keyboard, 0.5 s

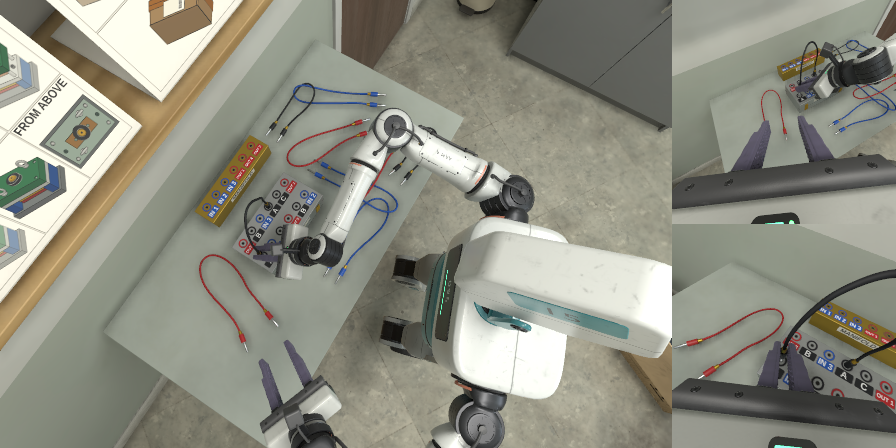R -208 960 141, -71 70 8, 11 0 99, 13. L -121 769 -99, -42 71 57, 80 0 60, 50. Base. Camera 1085, 0 97 22, 100 0 0

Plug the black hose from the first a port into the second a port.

R> f16 w1 x13
